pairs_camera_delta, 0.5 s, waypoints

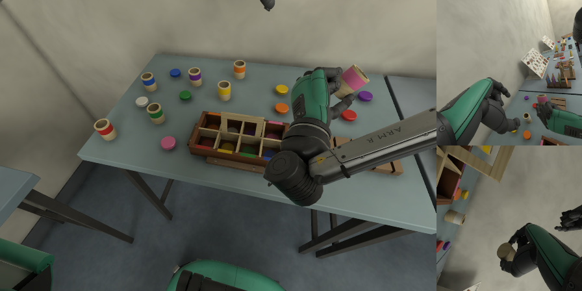R 226 -108 366, 88 -36 30, -44 -85 28, 21, tips 14 22 124, 14 70 125, 7 45 62, -10 43 56, -22 42 51. L 97 -229 273, 50 53 69, -78 63 8, 34, tips 15 -13 124, 15 -80 126, 6 -44 74, -10 -40 66, -21 -39 60. Base. Camera 430, -5 -58 -81

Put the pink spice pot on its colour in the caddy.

R: position x=-50 y=-41 z=-18 rotation rx=+7.1 ry=+16.0 rz=-28.8 grip=-16 thumb thumb_x=+1 thumb_y=+14 thumb_z=-3 index index_x=+2 index_y=-14 index_z=-3 middle middle_x=+0 middle_y=+0 middle_z=+0 ring ring_x=+0 ring_y=+0 ring_z=+0 little little_x=+0 little_y=+0 little_z=+0 | L: position x=+0 y=+0 z=+0 rotation rx=+0.1 ry=+0.1 rz=-0.1 grip=+1 thumb thumb_x=+0 thumb_y=+0 thumb_z=+0 index index_x=+0 index_y=-1 index_z=+0 middle middle_x=+0 middle_y=+0 middle_z=+0 ring ring_x=-1 ring_y=+0 ring_z=+0 little little_x=+0 little_y=+0 little_z=+0 | base forward=+0 left=+0 turn_left=+0.0
